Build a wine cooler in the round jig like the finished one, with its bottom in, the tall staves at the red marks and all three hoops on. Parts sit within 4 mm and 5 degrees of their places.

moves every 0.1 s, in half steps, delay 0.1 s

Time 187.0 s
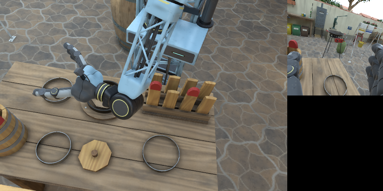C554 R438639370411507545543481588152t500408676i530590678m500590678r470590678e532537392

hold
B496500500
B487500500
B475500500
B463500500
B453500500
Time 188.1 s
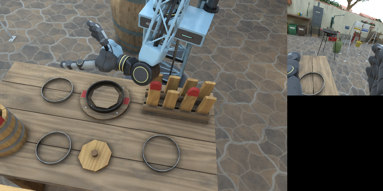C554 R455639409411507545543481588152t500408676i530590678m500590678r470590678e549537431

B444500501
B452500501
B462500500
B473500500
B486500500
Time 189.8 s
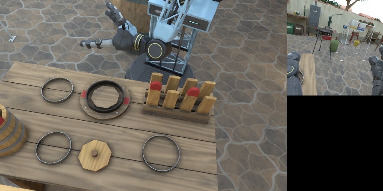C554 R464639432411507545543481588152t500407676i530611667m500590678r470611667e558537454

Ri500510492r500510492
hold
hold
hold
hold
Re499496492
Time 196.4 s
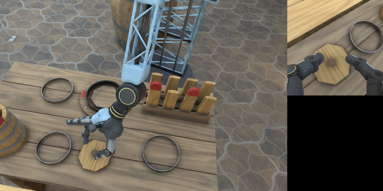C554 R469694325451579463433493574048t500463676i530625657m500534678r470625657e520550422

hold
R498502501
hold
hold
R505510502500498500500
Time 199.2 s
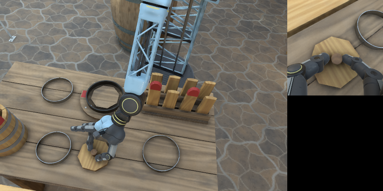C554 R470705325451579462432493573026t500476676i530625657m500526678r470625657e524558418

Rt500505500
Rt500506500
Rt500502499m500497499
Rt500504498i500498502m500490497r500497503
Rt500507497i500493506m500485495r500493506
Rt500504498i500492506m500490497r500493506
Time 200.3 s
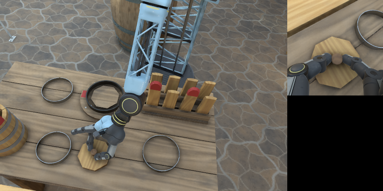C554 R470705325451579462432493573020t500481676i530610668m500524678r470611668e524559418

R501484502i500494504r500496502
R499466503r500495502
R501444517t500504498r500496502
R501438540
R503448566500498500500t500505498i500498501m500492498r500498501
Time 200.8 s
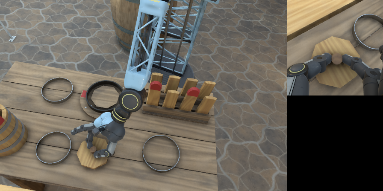C554 R470697328451578462432493573021t500481676i530603673m500524678r470603672e524548422

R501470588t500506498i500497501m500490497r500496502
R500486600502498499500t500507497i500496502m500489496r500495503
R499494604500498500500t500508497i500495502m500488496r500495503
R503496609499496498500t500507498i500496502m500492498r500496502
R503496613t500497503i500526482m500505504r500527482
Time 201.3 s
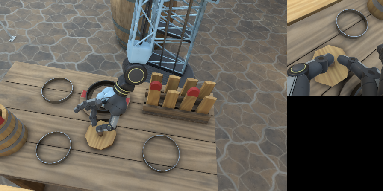C554 R471690353452578461431493572002t500487673i530598675m500513674r470597675e517532432

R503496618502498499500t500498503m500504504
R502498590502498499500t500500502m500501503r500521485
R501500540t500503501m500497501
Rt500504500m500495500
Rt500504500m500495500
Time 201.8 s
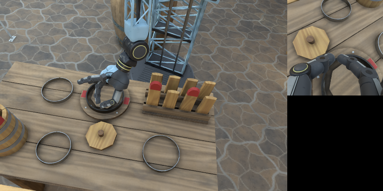C554 R471690375453579460429493570002t500488676i530624657m500514678r470624657e507526439

Rm500495500
R500500500500500500500t500501500m500498499
R501498491500496500500t500503499i500498502m500494498r500498501
R500494478500490500500t500504499i500496503r500497503
R499496461500474500500t500498500i500497503m500500499
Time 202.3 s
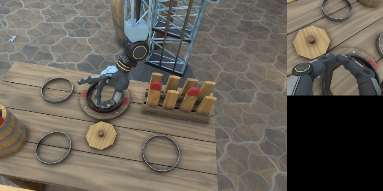C554 R471689373454579459428493569000t500490676i530623658m500510678r470623659e507526439

R500500446500456500500t500485500i500501500m500512500r500501499
R497506439500444500500t500481500i500503498m500522500r500502498
R497506434499438498500t500476500i500502498m500522500
R499510434497438499500i500501499r500502498
R498512436497442499500
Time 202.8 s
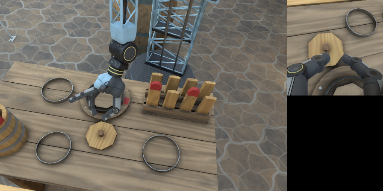C554 R472691355479579442403492524042t500467676i530624657m500532678r470624657e488532447

R496520454497460499500
R496528476
R503524490
R501510497499498498500
hold
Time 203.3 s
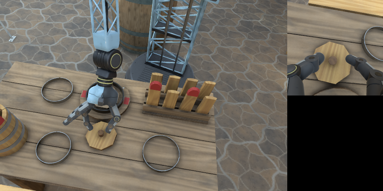C554 R472696348490579439401493507048t500463676i530625657m500535678r470625657e477542450

hold
hold
R502500499
hold
R502500499
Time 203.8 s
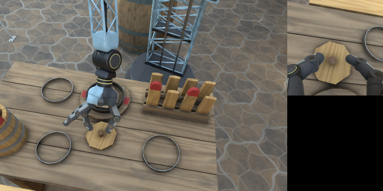C554 R472696348491579439400493506048t500463676i530625657m500535678r470625657e477542450

hold
hold
R501520502
R503540501
R503546501
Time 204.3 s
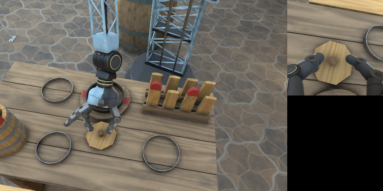C554 R472700348491579439400493506048t500463676i530625657m500535678r470625657e476546449

R502538499
R500522500498502501500
hold
hold
hold
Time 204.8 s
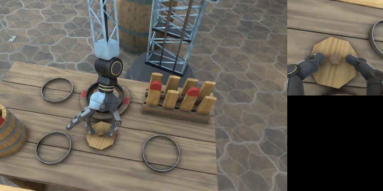C554 R472705348490578439400493507048t500463676i530625657m500535678r470625657e475550448

Rt500502500m500499500
Rt500505500m500495500
hold
Rt500505500m500495500
Rt500505500m500495500
Rt500505500m500495500
Rt500505500m500495500
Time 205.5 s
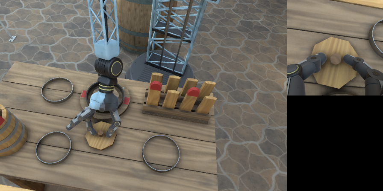C554 R473705348490578439400493507036t500469676i530625657m500528678r470625657e475550448

Rt500505500m500495500
Rt500505500m500495500
Rt500505500m500500501
Rt500505500m500501500
Rt500505500
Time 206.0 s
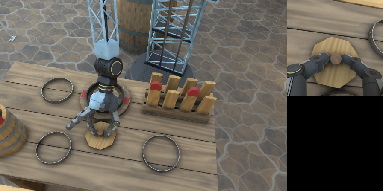C554 R472706348490578439400493507025t500475676i530625657m500524679r470625657e475550448

Rt500505500
Rt500505500
Rt500501499m500498499
Rt500503498i500497502m500491497r500498502
Rt500506497i500493506m500486495r500493506
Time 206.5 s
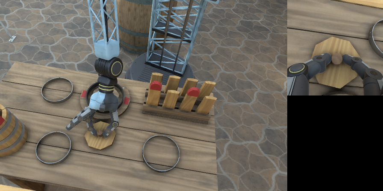C554 R472706348490578439400493507022t500479676i530625657m500525678r470625657e475550448

Rt500504498i500493506m500491497r500493506
Rt500503499i500492506m500494499r500492506
Ri500492506r500492506
Ri500492506r500492506
Rt500504499i500492505r500492505
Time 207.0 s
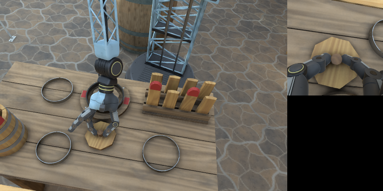C554 R472706348490578439400493507021t500479675i530613666m500523678r470614666e475550448

Ri500494504r500493505
Ri500496502m500494498r500494503
Ri500496502r500495503
hold
R498500501
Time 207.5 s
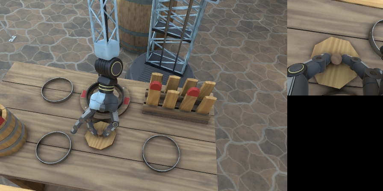C554 R472706348490578439401493507020t500479676i530604672m500523678r470603672e475550448

hold
hold
hold
R501482502
R500462504500502500500
R500440522500510500500i500499501m500493498r500499500
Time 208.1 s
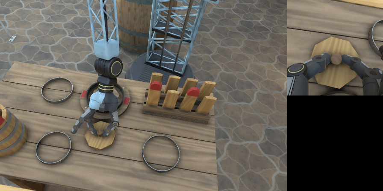C554 R472703349490578439401493507020t500479676i530603672m500523678r470603673e476547449

R504436546500522500500m500494498
R504448578500538500500t500505498i500498501m500492497r500499500
R503468607502550499500t500506498i500496502m500491497r500497502
R501484618503554501500t500507498i500495502m500490497r500496502e565442489
R500490621501552502500t500508497i500495502m500488496r500495502e557458487
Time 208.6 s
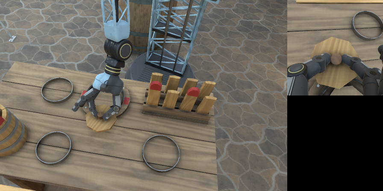C554 R472690368472578445408494538020t500479676i530600674m500523678r470600674e489528449

R500494610501548502500t500509497i500496502m500487496r500496502e542470491
R500496595503540501500m500486495e528480495
R500500569503524501500i500498501r500498501e514488498
R501504545503510501500e503498501
R499504524e498500501
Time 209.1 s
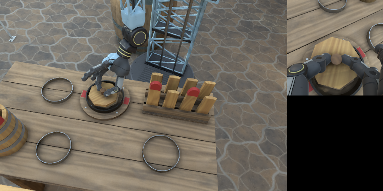C554 R472689393455578457425493566019t500480676i530595676m500522678r470595676e494523450

R499502509500502500500e501500497
Re503500497
hold
R500502500502500499500
R500514500
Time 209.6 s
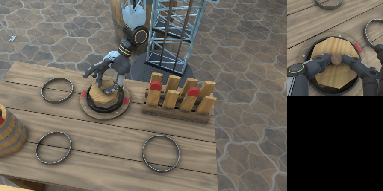C554 R472690395455578458426493567019t500480676i530595676m500522678r470594676e494523449

R503526501504498498500
R503532501
R500530500
R500526500
R500522500
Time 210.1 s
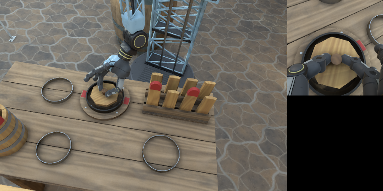C554 R472698395456580459425492566019t500480676i530595676m500522678r470594676e491530446

R503512501
hold
R500504500
hold
Rt500506498m500489497
Rt500502499m500496499r500499500
Rt500499500m500501500r500499500
Rr500500501
Rt500499500r500500501
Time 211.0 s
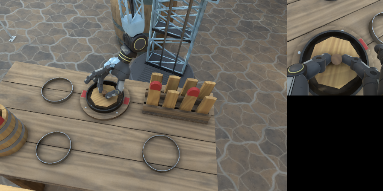C554 R472699395455579459425492566021t500480675i530595676m500524678r470596675e491531445

Rt500498501m500501500r500499500
Rt500495501m500503500r500500499
Rt500488501i500510495m500507500r500509495
Rt500485501i500517491m500506500r500514492
Rt500485501i500517490m500503500r500520488
Rt500486501i500516489m500499500r500518488
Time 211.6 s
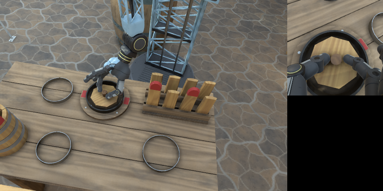C554 R472699395455579459425493566035t500473675i530607670m500531678r470607670e491531446

Rt500489501i500513490m500499500r500513491
Ri500510492r500507494
Rt500493502i500506495
Rr500502498
Rt500495502
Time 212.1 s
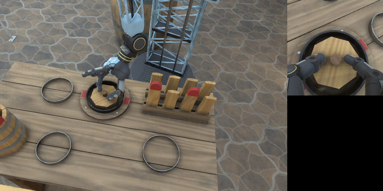C554 R472699395456579458425493566041t500466675i530624657m500530678r470621660e490531446

Rr500503497
R502502499t500496501m500498500r500503497
R502486499503500501500t500502501
R502464499t500504500
R503436501t500505500
R503414501500504500500t500502499m500497499
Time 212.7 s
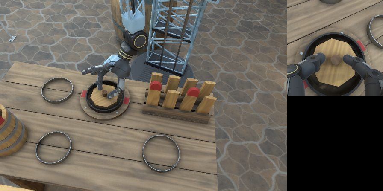C554 R472691395455580459425492566037t500468676i530624657m500528678r470620661e494524448

R512398504500510500500t500504499i500497503m500492498r500502498
R529390508499518503500t500500501i500501499m500500501r500504496
R559400513500524504500t500503500i500499501m500497500r500504497
R586418519500530504500t500501501i500502498m500504501r500503497
R608446525500532504500t500501500i500501499r500505496
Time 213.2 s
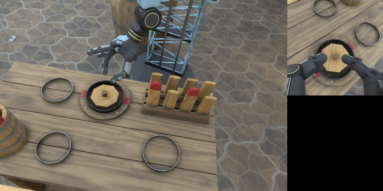C554 R484665398447578466438492578031t500470676i530624658m500525678r470622660e518500456

R623474532500532504500
R631490531500534504500
R634496525500534506500
R634498516500534506500
R637498507500534504500
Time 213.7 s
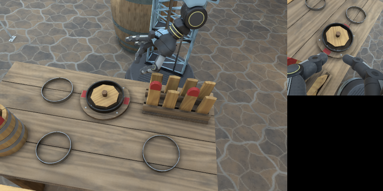C554 R518660406436575483465492593034t500471676i530625657m500527678r470625657e543499450

R637498498502534504500
R635498488502534506500e561540458
R633500476502534506500e557548455
R631500466502532504500e557554455
R630498460502532504500e559558454
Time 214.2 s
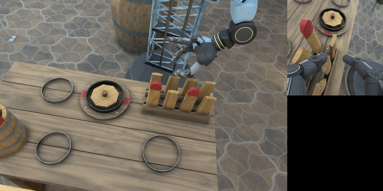C554 R554659402431572504496491599034t500471676i530625657m500528678r470625657e560509440

R628498458502530504500e560562456
R615500459502524504500e556560462
R602502465499514503500
R574510474499506503500
R544520486500502500500
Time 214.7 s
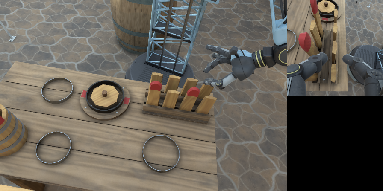C554 R584659393431570517515490598034t500471676i530625657m500528678r470625657e574523431

R519518492
R504506498500500500500
hold
hold
hold
hold
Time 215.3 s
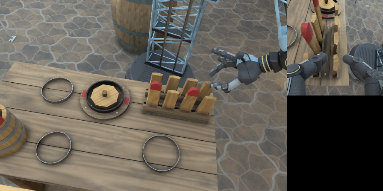C554 R586662392431570518515490598034t500471676i530625657m500528678r470625657e576526430

R502510506
R505524511499498498500
R503534512
R501540508
R502538504
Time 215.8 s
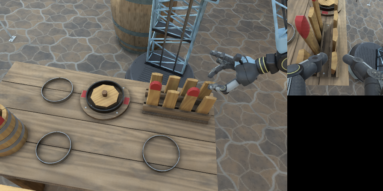C554 R587668394431571517514490599034t500471676i530625657m500528678r470625657e577529428

R503530501
R501518502
hold
hold
Rt500502500m500498500
Rt500505500m500495500
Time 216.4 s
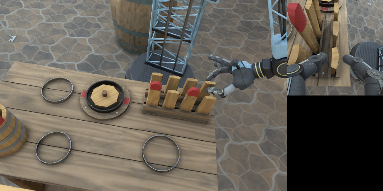C554 R587673394431571517514490599034t500471676i530625657m500527678r470625657e578532427

Rt500505500m500495500
Rt500505500m500495500
Rt500505500m500495500
Rt500505500m500495500
Rt500505500m500495500
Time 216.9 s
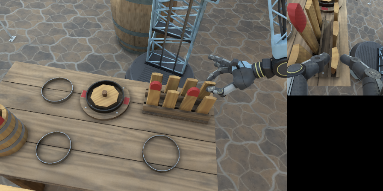C554 R587673394431571517514490599019t500478676i530625657m500520678r470625657e578532427

Rt500505500m500495500
Rt500505500m500495500
Rt500503499m500495498
Rt500510495i500495505m500483492r500496504
Rt500517492i500493506m500472486r500493506
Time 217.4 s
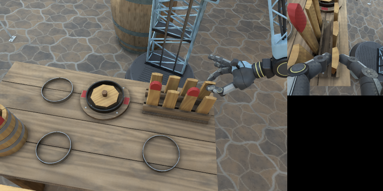C554 R587673394431571517514490599010t500482676i530624658m500516678r470624658e578532427

Rt500520491i500493506m500470485r500493506
Ri500492506m500470485r500492506
Ri500492506r500492506
Ri500492506r500492506
Ri500492505r500492505
